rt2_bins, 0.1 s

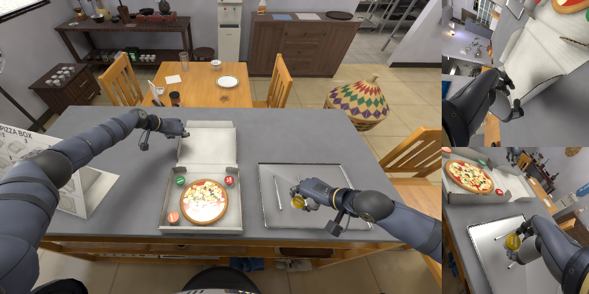R 384 -252 93, 7 5 -100, 79 61 9, 20, tips 15 22 124, 15 69 125, 6 45 65, -10 42 58, -22 41 52. L 686 219 67, 42 1 -91, -9 100 -3, 14, tips 17 -26 106, 17 -67 107, 6 -43 74, -10 -41 66, -21 -39 60. Base. Camera 127 2 679, 64 2 -77, 4 -100 0

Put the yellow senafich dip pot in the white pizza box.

0 125 146 128 128 127 131 242 128 128 128 128 128 128 128 128 128 128 128 128 128 128 128 128 128 128 128 128 128 217 128 128 128 128 128 128 128 128 128 128 128 128 128 128 128 128 128 128
